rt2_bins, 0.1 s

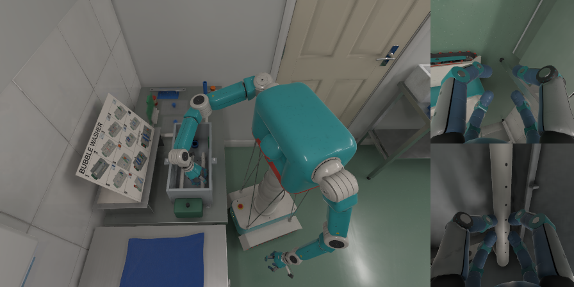R 442 -42 869, -38 20 -90, -38 86 35, 23, tips 0 -17 121, 18 0 123, 0 19 123, -18 0 122. L 176 371 413, 46 -15 -88, 57 80 16, 40, tips 0 27 123, 26 0 123, 0 -26 123, -26 0 123. Base. Camera 534 473 1883, -18 -56 -81, -95 32 -1

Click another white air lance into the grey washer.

0 128 128 128 128 128 128 239 128 128 128 128 128 128 128 128 128 128 128 128 128 128 128 128 128 128 175 128 128 128 128 128 128 128 128 128 128 128 128 128 128 128
